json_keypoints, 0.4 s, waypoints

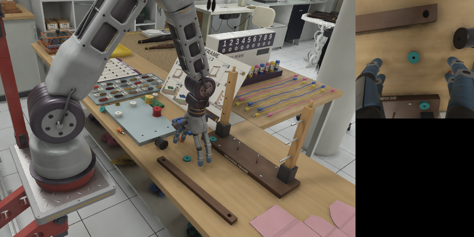R 686 -68 37, 0 0 -100, 2 100 0, 126, tips 18 -73 147, 18 74 146, -18 74 146, -18 -74 147. Base. Camera 120 -678 648, 54 67 -51, 81 -59 8
{"arm": {"points": [685.8, -67.4, 157.3, 684.6, -140.6, 37.5, 686.9, 5.4, 37.2], "thumb": [18.4, -73.3, 147.0], "index": [18.4, 73.6, 146.4], "middle": [-18.4, 73.6, 146.4], "ring": [-18.4, -74.0, 146.5]}, "base": [0.0, 0.0, 0.000]}

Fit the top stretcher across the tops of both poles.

{"arm": {"points": [658.8, -75.0, 180.8, 640.5, -132.9, 60.7, 684.4, -19.3, 61.0], "thumb": [18.4, -57.8, 147.2], "index": [18.4, 57.9, 146.6], "middle": [-18.4, 58.2, 146.6], "ring": [-18.4, -59.1, 146.8]}, "base": [0.0, 0.2, 0.000]}
